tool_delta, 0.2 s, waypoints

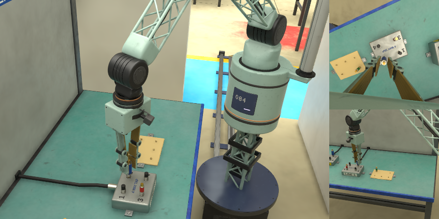R -79 791 925, 0 100 0, -62 0 -78, 29. Base. Camera 1771, 3 53 85, 100 -5 0

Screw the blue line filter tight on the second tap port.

R500500500500500533471 B500500500
